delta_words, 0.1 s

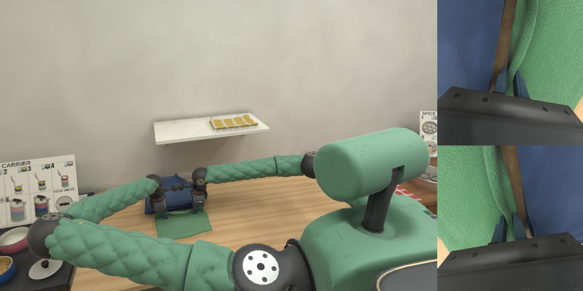R -139 831 1090, -21 97 10, -25 -15 96, 15. L -278 831 1055, 14 97 19, 25 15 -96, 15. Base. Camera 850, -1 41 91, 100 2 0

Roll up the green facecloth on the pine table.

R right 1 down 1 near 1 tipnear 3 tipright 1 open 1 L down 1 near 2 tipnear 3 tipright 1 open 1 B500500500
